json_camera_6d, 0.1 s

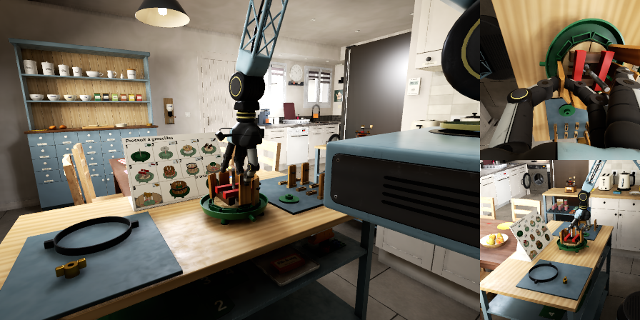R 16 52 789, -2 97 25, -47 -23 85, 3, tips 0 -12 175, 30 106 172, 0 14 177, -30 95 176. Camera 360, -2 -98 -19
{"arm": {"position": [0.016, 0.052, 0.789], "rotation": [-0.882, 0.103, -0.459, -0.470, -0.225, 0.853], "gripper": 0.003, "thumb": [0.000, -0.012, 0.175], "index": [0.030, 0.106, 0.172], "middle": [0.000, 0.014, 0.177], "ring": [-0.030, 0.095, 0.176]}}

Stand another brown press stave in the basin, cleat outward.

{"arm": {"position": [0.016, 0.057, 0.790], "rotation": [-0.883, 0.103, -0.458, -0.470, -0.226, 0.853], "gripper": 0.000, "thumb": [0.000, 0.016, 0.159], "index": [0.030, 0.108, 0.170], "middle": [0.000, -0.030, 0.149], "ring": [-0.030, 0.095, 0.176]}}
